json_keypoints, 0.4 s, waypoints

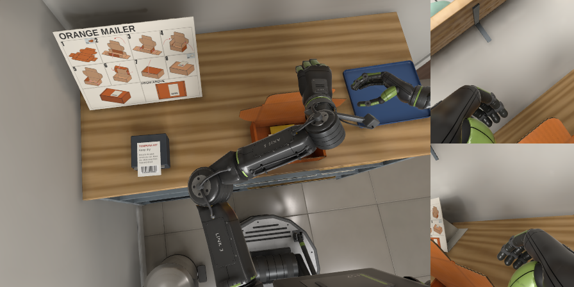R 593 -204 204, -8 83 -56, 100 9 -2, 43, tips 15 18 125, 21 76 125, 4 76 125, -13 77 122, -27 79 109. L 595 -22 316, 37 -12 -92, -91 14 -38, 40, tips 15 -19 124, 21 -75 126, 4 -75 126, -12 -74 122, -27 -77 110. Base. Camera 284 280 1026, 24 -4 -97, -11 -99 1
{"right": {"points": [602.9, -303.4, 270.7, 561.1, -207.0, 204.6, 624.4, -201.5, 203.2], "thumb": [15.2, 17.6, 124.8], "index": [21.1, 76.1, 125.4], "middle": [4.1, 76.0, 125.3], "ring": [-12.7, 77.1, 121.7], "little": [-27.3, 78.8, 109.2]}, "left": {"points": [550.3, -7.2, 426.8, 567.0, -17.9, 304.7, 622.2, -26.2, 327.9], "thumb": [14.7, -19.2, 124.3], "index": [21.4, -74.6, 125.5], "middle": [3.6, -74.6, 125.7], "ring": [-12.0, -74.3, 121.9], "little": [-27.3, -76.7, 109.5]}, "base": [0.0, 0.0, 0.000]}

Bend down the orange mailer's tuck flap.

{"right": {"points": [599.5, -293.5, 279.1, 547.1, -201.4, 209.6, 627.8, -193.8, 206.2], "thumb": [15.2, 8.6, 124.8], "index": [21.1, 85.1, 125.4], "middle": [4.1, 85.0, 125.3], "ring": [-12.7, 86.1, 121.7], "little": [-27.3, 84.8, 109.1]}, "left": {"points": [544.8, -11.6, 401.8, 562.5, -22.4, 280.1, 615.7, -30.4, 302.5], "thumb": [14.7, -21.2, 124.3], "index": [21.4, -73.6, 125.6], "middle": [3.6, -73.6, 125.7], "ring": [-12.0, -71.3, 122.0], "little": [-27.3, -72.7, 109.5]}, "base": [0.1, -0.1, 0.000]}
